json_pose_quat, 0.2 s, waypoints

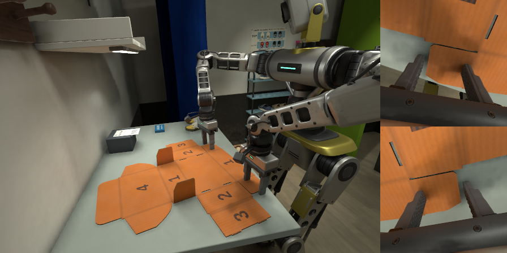R 377 -139 15, -1 6 -100, 15 -99 -6, 60. L 330 170 14, 1 -6 -100, 15 -99 6, 60. Base. Camera 617 600 412, -20 -91 -36, -97 24 -7
{"right": {"position": [0.377, -0.139, 0.015], "rotation": [0.032, -0.997, -0.077, 0.004], "gripper": 0.060}, "left": {"position": [0.330, 0.170, 0.014], "rotation": [0.030, 0.997, 0.074, 0.003], "gripper": 0.060}, "base": [0.000, 0.000, 0.000]}

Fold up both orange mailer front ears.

{"right": {"position": [0.375, -0.129, 0.012]}, "left": {"position": [0.331, 0.159, 0.011], "rotation": [0.031, 0.997, 0.074, 0.003]}}
